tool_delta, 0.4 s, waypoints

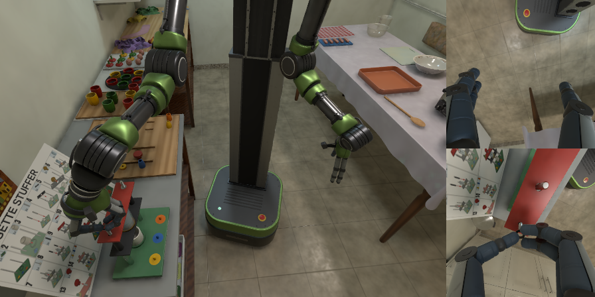R -303 562 294, -1 100 0, 83 0 55, 1, tips 0 -11 130, 12 8 131, -12 7 131. L 456 785 679, 0 100 0, 25 0 97, 126, tips 0 75 145, 12 -74 147, -12 -74 147. Base. Camera 809, -1 70 71, 100 2 0

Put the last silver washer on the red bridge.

R500499508500500500499t500501499i500500499m500499499 L500500500500499500500 B501500500
